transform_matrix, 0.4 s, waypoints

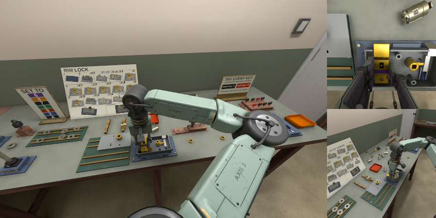R 575 21 39, 0 0 -100, 0 -100 0, 27. Base. Camera 241 -14 490, 78 -13 -61, -16 -99 0
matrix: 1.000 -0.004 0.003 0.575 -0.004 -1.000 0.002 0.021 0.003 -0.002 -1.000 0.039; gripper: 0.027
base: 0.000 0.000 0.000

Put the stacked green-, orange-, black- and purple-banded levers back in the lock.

matrix: 1.000 -0.003 0.003 0.575 -0.003 -1.000 0.002 0.021 0.003 -0.002 -1.000 0.037; gripper: 0.037
